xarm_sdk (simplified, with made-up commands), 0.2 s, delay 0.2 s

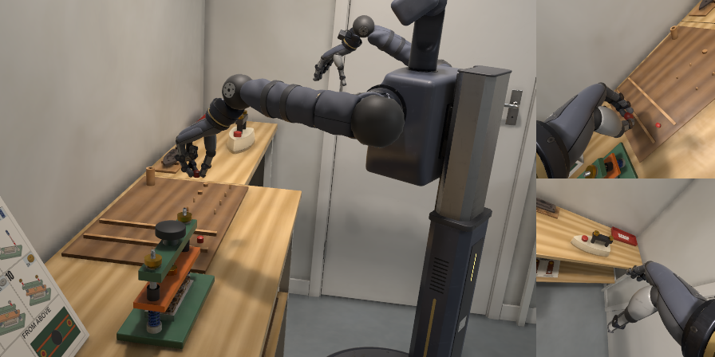R 539 -324 279, 0 0 -100, 100 1 0, 96, tips 15 -12 123, 21 106 124, 4 106 125, -13 107 122, -28 104 102. L 307 539 194, 0 -1 -100, -95 -32 0, 8, tips 15 -34 124, 24 -56 125, 6 -58 125, -10 -41 60, -22 -40 54. Base. Camera -587 1397 621, 59 -74 -33, -77 -64 6
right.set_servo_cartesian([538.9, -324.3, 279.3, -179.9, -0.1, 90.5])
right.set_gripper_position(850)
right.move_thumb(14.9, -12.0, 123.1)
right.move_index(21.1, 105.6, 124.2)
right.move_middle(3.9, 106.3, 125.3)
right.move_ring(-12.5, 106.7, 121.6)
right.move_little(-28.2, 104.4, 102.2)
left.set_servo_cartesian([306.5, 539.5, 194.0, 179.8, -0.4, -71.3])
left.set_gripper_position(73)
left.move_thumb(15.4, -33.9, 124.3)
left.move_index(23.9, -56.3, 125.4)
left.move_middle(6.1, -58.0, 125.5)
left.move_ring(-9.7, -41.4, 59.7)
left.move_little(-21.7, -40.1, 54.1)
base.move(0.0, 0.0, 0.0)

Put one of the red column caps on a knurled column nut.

right.set_servo_cartesian([539.0, -324.4, 279.1, -179.9, -0.1, 90.5])
left.set_servo_cartesian([250.8, 627.8, 211.6, 179.9, -0.2, -57.7])
left.set_gripper_position(0)
left.move_thumb(15.6, -40.5, 122.6)
left.move_index(23.6, -53.1, 124.6)
left.move_middle(6.0, -54.9, 124.3)
left.move_ring(-9.8, -41.8, 60.1)
left.move_little(-21.5, -40.1, 54.0)
